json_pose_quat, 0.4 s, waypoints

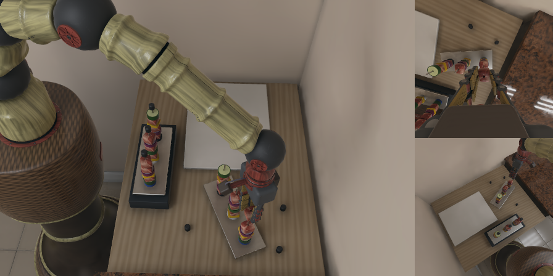R 622 -346 206, 1 0 -100, 23 -97 0, 29. Base. Camera 439 -770 1138, 9 58 -81, 99 -13 1
{"arm": {"position": [0.622, -0.346, 0.206], "rotation": [0.001, -0.993, -0.114, -0.003], "gripper": 0.029}, "base": [0.000, 0.000, 0.000]}

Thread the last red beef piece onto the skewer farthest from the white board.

{"arm": {"position": [0.622, -0.346, 0.197], "rotation": [0.000, -0.994, -0.113, -0.004], "gripper": 0.026}, "base": [0.001, 0.000, 0.000]}
